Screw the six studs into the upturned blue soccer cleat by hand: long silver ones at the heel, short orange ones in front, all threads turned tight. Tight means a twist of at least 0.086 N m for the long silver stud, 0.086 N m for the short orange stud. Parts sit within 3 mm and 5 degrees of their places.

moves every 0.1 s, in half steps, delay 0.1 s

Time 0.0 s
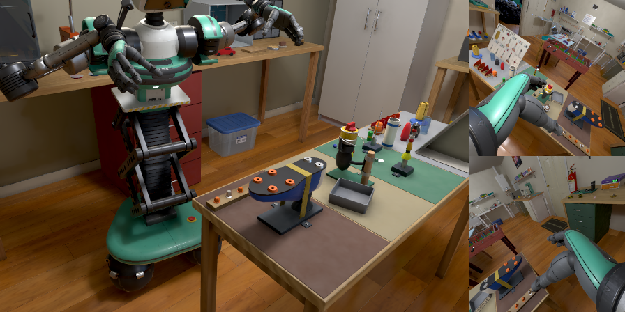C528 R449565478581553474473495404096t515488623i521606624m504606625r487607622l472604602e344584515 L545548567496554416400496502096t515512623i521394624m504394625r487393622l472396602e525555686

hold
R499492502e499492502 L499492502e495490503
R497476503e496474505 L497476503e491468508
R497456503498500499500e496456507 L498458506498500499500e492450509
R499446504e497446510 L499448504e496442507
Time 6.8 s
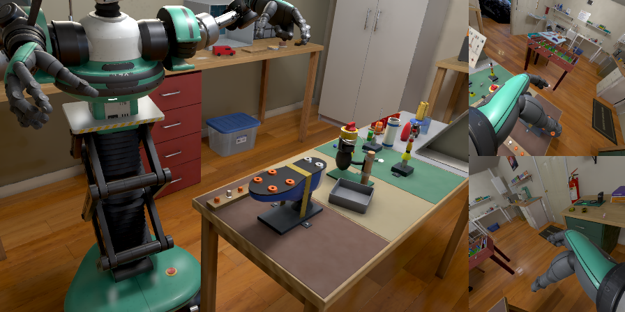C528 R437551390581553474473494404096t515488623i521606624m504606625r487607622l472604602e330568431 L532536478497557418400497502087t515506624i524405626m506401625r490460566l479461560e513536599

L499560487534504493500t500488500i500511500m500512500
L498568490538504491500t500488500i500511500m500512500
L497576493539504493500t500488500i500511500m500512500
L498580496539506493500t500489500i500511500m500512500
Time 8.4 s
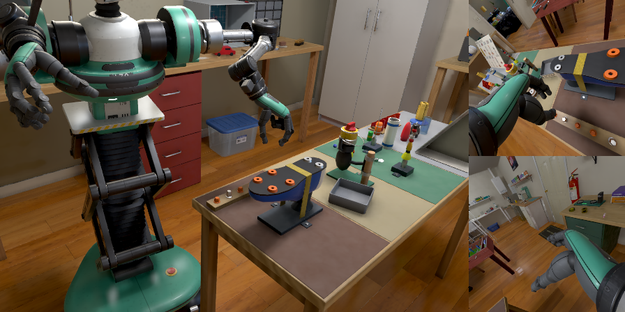C528 R437551389581553474473494404096t515488623i521606624m504606625r487607622l472604602e330568431 L536612490499600493400500507031t515476625i524430625m506431625r490460566l478460560e530552578

L481578524508496498500
L479562516
L481542511
L487524506502500499500
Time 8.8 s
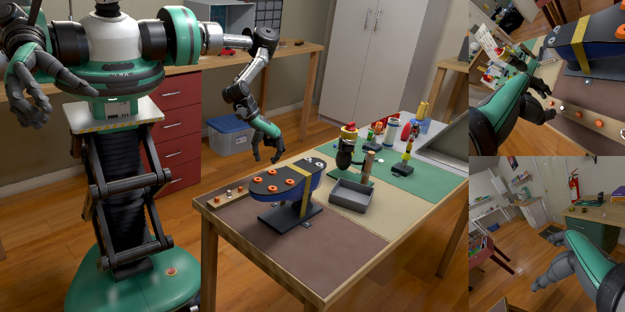C528 R437551390581553474473494404096t515488623i521606624m504606625r487607622l472604602e330568431 L531631496500600499400500505031t515477625i524430625m506431625r490460566l478460560e530560577

L492512502
L496506500
hold
L500502500
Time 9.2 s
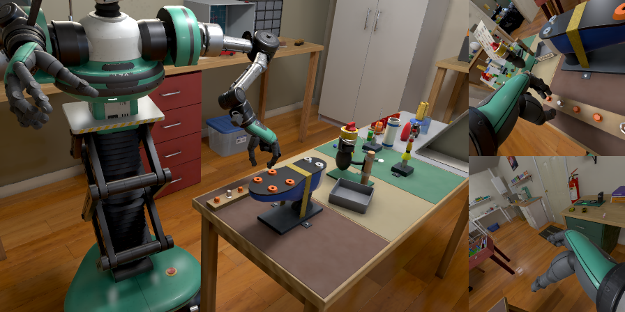C528 R437551390581553474473494404096t515488623i521606624m504606625r487607622l472604602e330568431 L530633497500600500400500505031t515477625i524430625m506431625r490460566l478460560e530563577

L500500500
hold
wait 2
L500500500t500499500i500501500
L502504499
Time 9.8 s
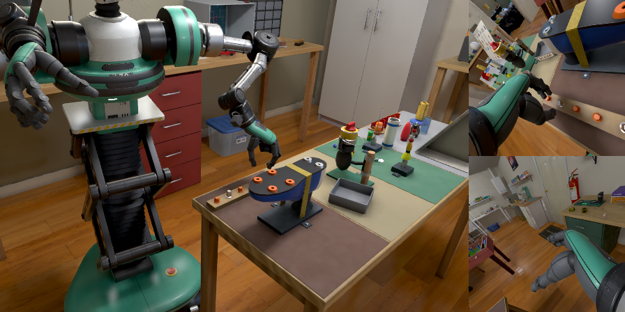C528 R437551390581553474473494404096t515488623i521606624m504606625r487607622l472604602e330568431 L530633497500600500400500505031t515476625i524430625m506431625r490460566l478460560e530563577

L501508497
L500510496
L500510496
L503510497
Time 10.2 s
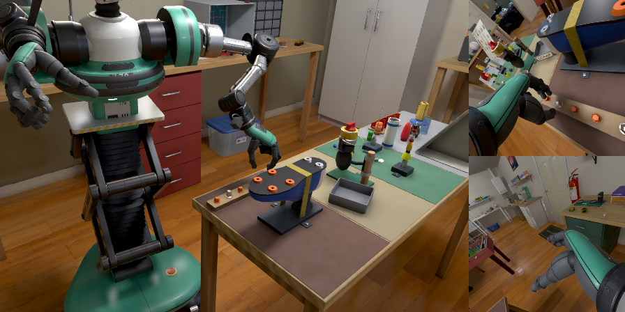C528 R437551390581553474473494404096t515488623i521606624m504606625r487607622l472604602e330568431 L530635496500600500400500505030t515476625i524431625m506431625r490460566l478460560e530565576

L501512497
L501512497
L500510496
L502510495
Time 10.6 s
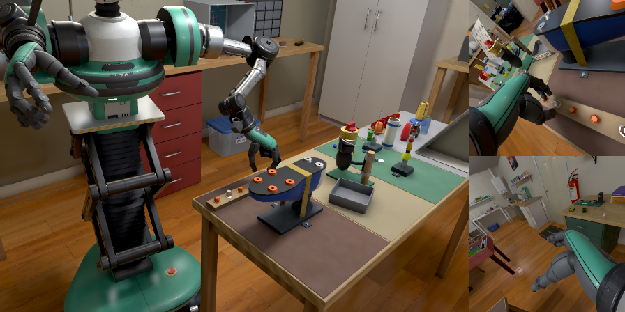C528 R437551390581553474473494404096t515488623i521606624m504606625r487607622l472604602e330568431 L530638495500600500400500505030t515476625i524431625m506431625r490460566l478460560e529567576

L502510495
L501510497
L499510498
L500510500
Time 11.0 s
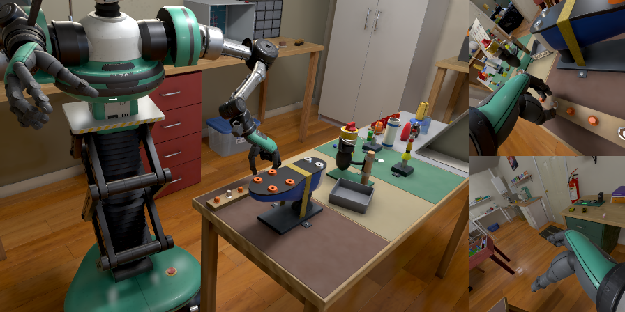C528 R437551390581553474473494404096t515488623i521606624m504606625r487607622l472604602e330568431 L531640495500600500400500505030t515476625i524431625m506431625r490460566l478460560e529570575

L500512500
L500512500
L500512500
L500510500
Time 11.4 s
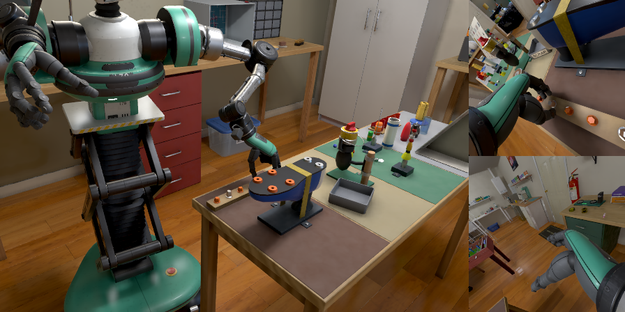C528 R437551390581553474473494404096t515488623i521606624m504606625r487607622l472604602e330568431 L531643494500600500400500505030t515476625i524431625m506431625r490460566l478460560e529572575

L500510500
L500510500
L500512500
L500512500
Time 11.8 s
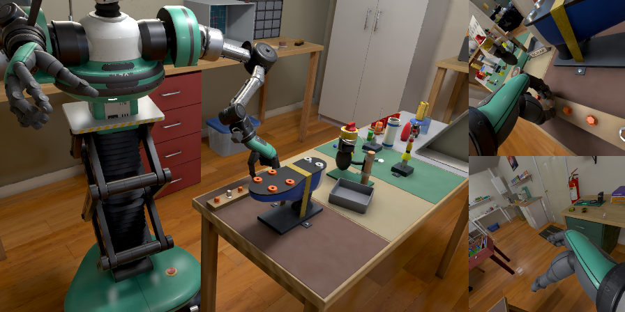C528 R437551390581553474473494404096t515488623i521606624m504606625r487607622l472604602e330568431 L531645494500600500400500505030t515476625i524431625m506431625r490460566l478460560e529573575

L500512500
L500500500
Lm501500500
L501500502
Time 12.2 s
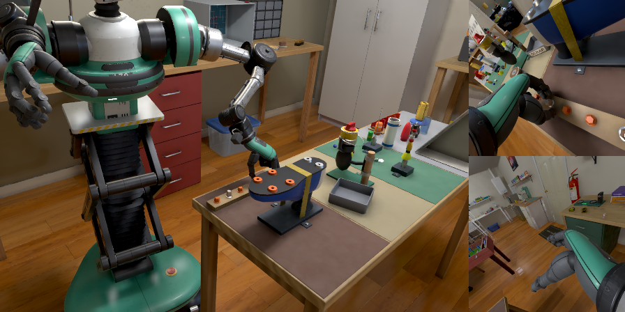C528 R436551390581553474473494404096t515488623i521606624m504606625r487607622l472604602e330568431 L531645494500600500400500505030t515475624i524431626m506430625r490460566l478461560e528573575

hold
hold
L500500500
Lt500496500m499503500
L500496500t500495500m499505500
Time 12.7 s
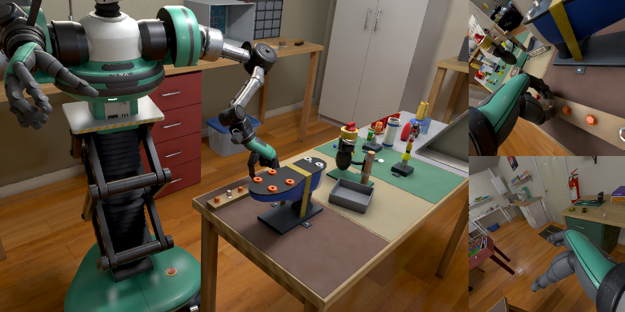C528 R437551390581553474473494404096t515488623i521606624m504606625r487607622l472604602e330568431 L531645494500600500400500505030t515476624i524431626m507431625r490460566l478461560e528573575

hold
L500496500t500495500m500505500
Lt500496500m500505500
Lt500496500m500505500
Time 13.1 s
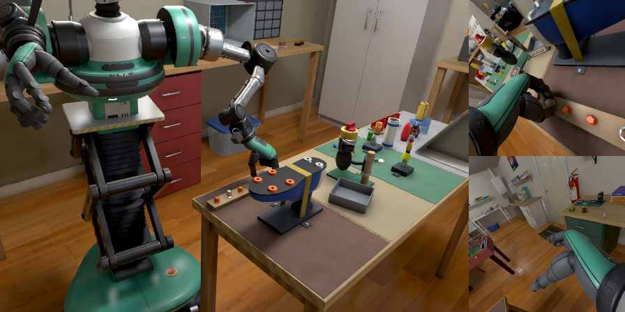C528 R437551390581553474473494404096t515488623i521606624m504606625r487607622l472604602e330568431 L531645495500600500400500505020t515469625i524431625m506438625r490460566l478461560e528573575

Lt500495500m500505500
Lm500505500
L500498500t499495500
L500492500t500497499i500502500m500501499
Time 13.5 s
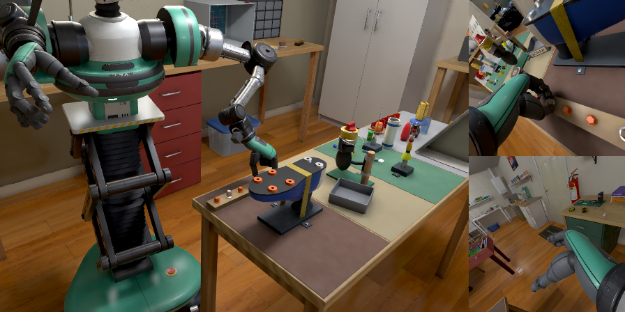C528 R437551390581553474473494404096t515488623i521606624m504606625r487607622l472604602e330568431 L531645495500600500400500505014t516465625i524431625m506442626r490460566l478461560e528573575

L500484500t500493497i500504499m500502498r500500498l501500498
L500470500m500503498r500500497
L500464500t500494498i500504499m500505498l501500497
L500476500m500506498r500500497
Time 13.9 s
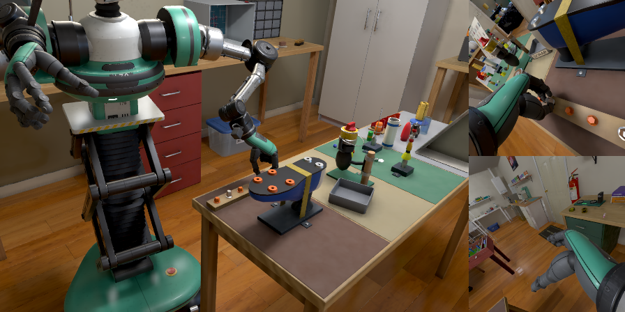C528 R437551390581553474473494404096t515488623i521606624m504606625r487607622l472604602e330568431 L531639495500600500400500505009t516462623i524435625m506442625r490460564l479460558e529570575

Lr500500497l500500498
L498500501l500500498
Lt499495499r500500497l500500498
L500496500t499494498i499501500l501499498
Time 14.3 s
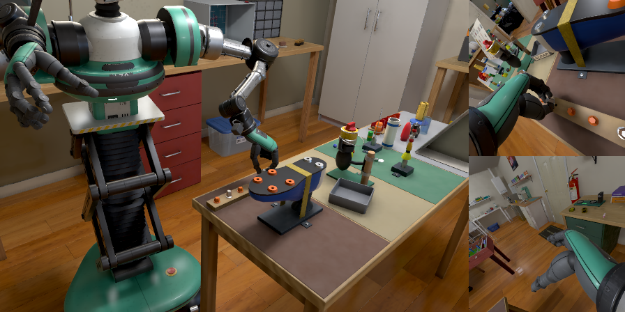C528 R437551390581553474473494404096t515488623i521606624m504606625r487607622l472604602e330568431 L531638494500600500400500505008t516463624i524437624m506443625r490460561l479460555e529569575

L500480500500496500500r500499497l500499498
L504458498500490500500t499493498m500506498l500499498
L508440494502480499500i500502500m500507497r500499498l500500498
L515432489502474499500t499492498l500499498
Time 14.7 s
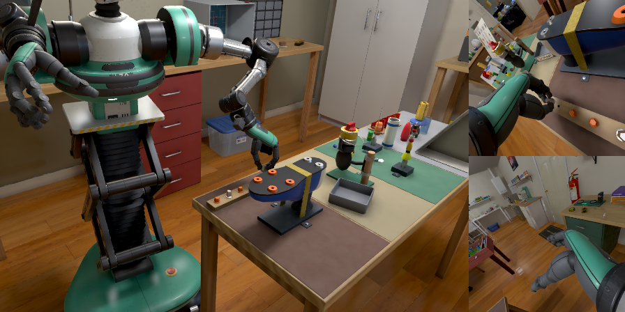C528 R437551390581553474473494404096t515488623i521606624m504606625r487607622l472604602e330568431 L531631494500600500400500497007t517462624i523437625m506443625r490459558l479459553e530569574

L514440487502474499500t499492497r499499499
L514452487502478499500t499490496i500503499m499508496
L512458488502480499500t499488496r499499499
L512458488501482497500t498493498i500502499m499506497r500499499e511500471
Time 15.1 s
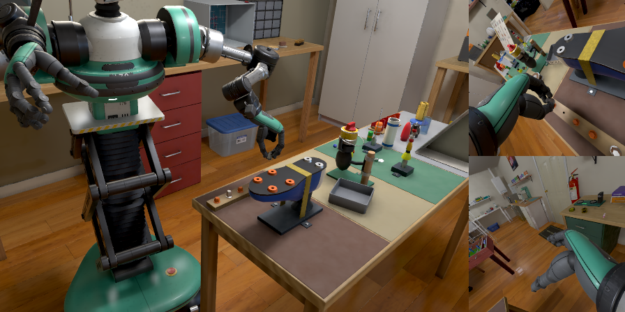C528 R437551390581553474473494404096t515488623i521606624m504606625r487607622l472604602e330568431 L534620491501600501402501480006t517462624i523438625m506443625r490458557l478458551e530575569

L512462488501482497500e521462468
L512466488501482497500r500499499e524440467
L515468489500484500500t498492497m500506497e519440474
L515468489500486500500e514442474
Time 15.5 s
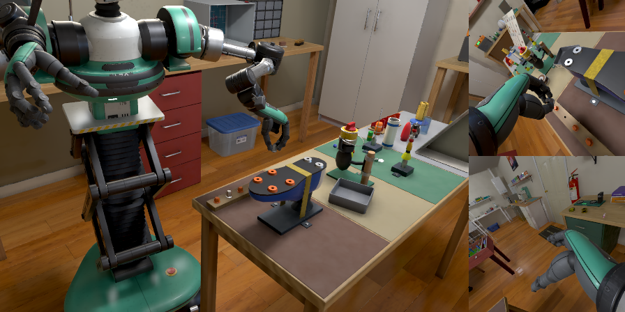C528 R437551389581553474473494404096t515488623i521606624m504606625r487607622l472604602e330568431 L537613489502600502405502468006t516462624i524438624m506443625r490457556l478458551e534565562

L515468489500484500500e511446477
L515468489502484499500t502494498m500502500e509450472
L524464480502480499500t500508503i500496502m501496503r500501502l500501502e508446465
L528466476502478499500t500506503i500500502m501497503r500503510l501503509e506450460
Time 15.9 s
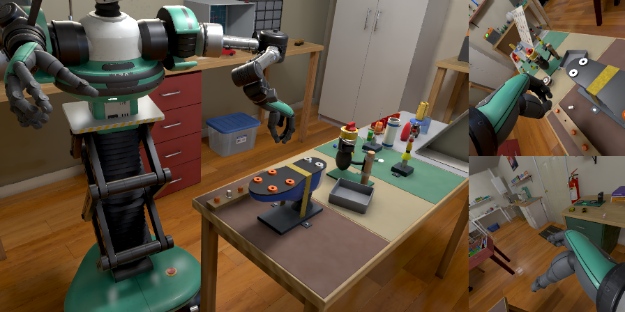C528 R437551390581553474473494404096t515488623i521606624m504606625r487607622l472604602e330568431 L540607486502600502410502457000t516456622i523438624m506447624r490457556l478458551e536554556

Li500501501m500498501
L505494496i500505500
Li500506500
L500498500i500505500
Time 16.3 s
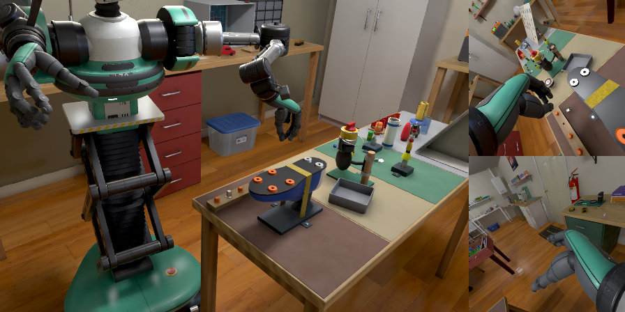C528 R437551390581553474473494404096t515488623i521606624m504606625r487607622l472604602e330568431 L542604484502600503413503451004t515462625i523441626m506445625r490460566l479461560e537551553

hold
hold
hold
hold
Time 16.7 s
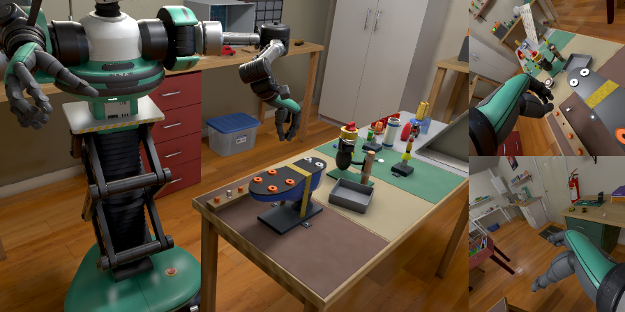C528 R437551389581553474473494404096t515488623i521606624m504606625r487607622l472604602e330568431 L542604484502600503413503451003t515462625i523444626m506445625r490460566l479461560e537551553

hold
hold
Lt500503500i501495501m500501499
Lt500516502i500480503m499510489
Lt500531502i496464502m499516470
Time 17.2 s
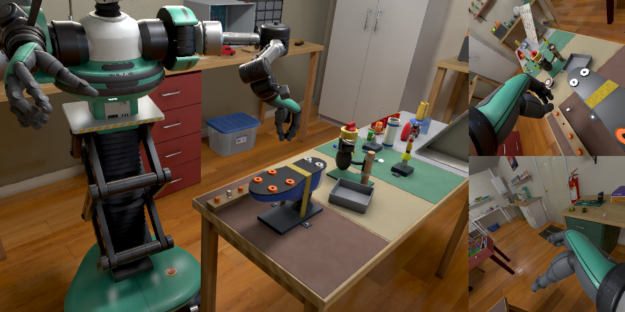C528 R437551390581553474473494404096t515488623i521606624m504606625r487607622l472604602e330567431 L542604484502600503413503451005t515463625i524442626m506446624r490460566l479461560e537551553

Lt501543499i493459498m500512459
Lt500535497i493470496m501501462
Li495484495
Lt500509498i497494498
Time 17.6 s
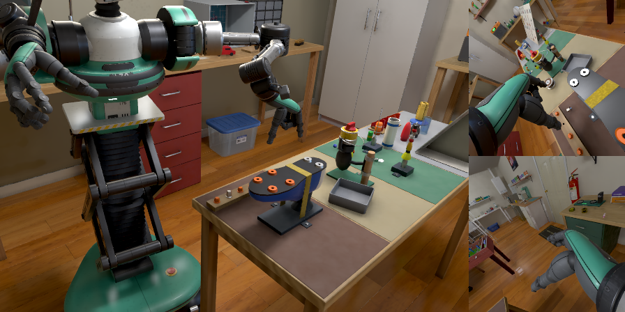C528 R437551390581553474473494404096t515488623i521606624m504606625r487607622l472604602e330567431 L542604484502600503413503451063t515506625i517398625m506458578r490460566l479461560e537551553

Lt500504499
hold
L498498501500502500500t500493501i500504501
L497496503500510500500t500488502i500510502
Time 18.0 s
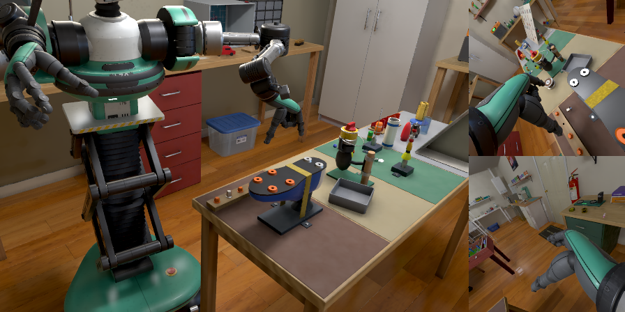C528 R437551390581553474473494404096t515488623i521606624m504606625r487607622l472604602e330567431 L542604484502600503413503452072t515512623i515395624m506456574r490460566l479461560e537551553

L496492506500520500500t500487501i500513501
L493490510502530499500t500490501i500514496
L492492510502538499500t500494500i500511491
L493504510502540499500i500511484
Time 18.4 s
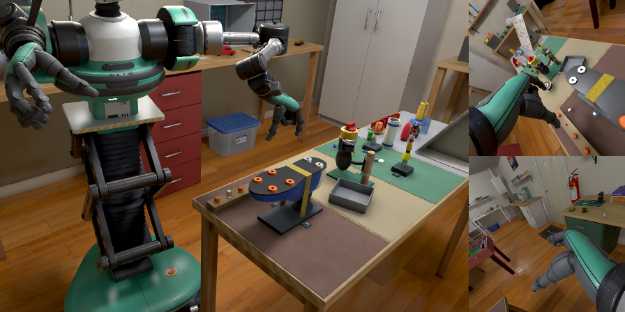C528 R437551390581553474473494404096t515488623i521606624m504606625r487607622l472604602e330567431 L541602486503600503405503470046t515496627i515414621m506456574r490460566l479461560e536551559

L496514511500540500500t500500497i501510486
L497520508500540500500t500496494i501510491
L499522507500540500500t500491487i501510497
L500524504501540497500t501489483i501505499
